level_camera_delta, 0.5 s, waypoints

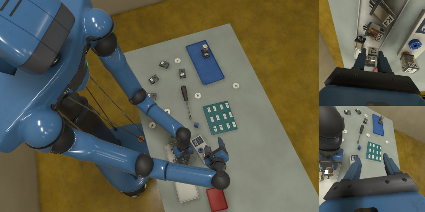R 150 1188 326, 2 60 80, 78 -52 36, 64. L 7 1397 299, -1 94 -34, 92 14 36, 34. Base. Camera 2294, -8 91 41, 100 9 0

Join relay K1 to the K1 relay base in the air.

R500500500 L506448542481441531466 B500500500
